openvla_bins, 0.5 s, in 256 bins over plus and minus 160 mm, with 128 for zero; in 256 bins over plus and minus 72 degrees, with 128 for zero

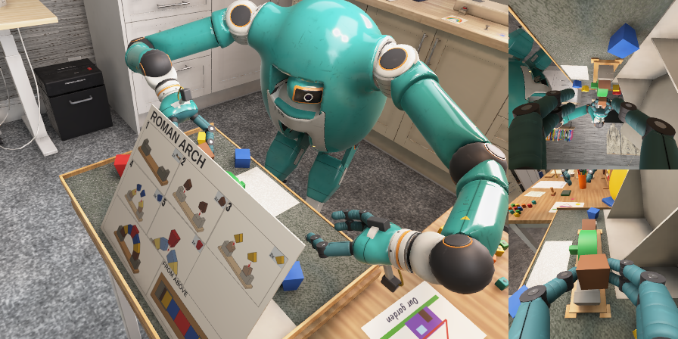R -126 -39 846, 46 89 -8, -75 34 -56, 35, tips 0 -26 145, 12 26 146, -12 26 146. L 132 109 659, -56 -5 83, -79 34 -51, 52, tips 0 35 145, 12 -34 146, -12 -34 146. Base. Camera 648, 8 -77 -64

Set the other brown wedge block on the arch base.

132 141 139 126 133 126 40 128 128 128 128 128 128 128 128 128 128 128 128 128 128 128 106 128 128 128 128 128 128 128 128 128 128 128 128
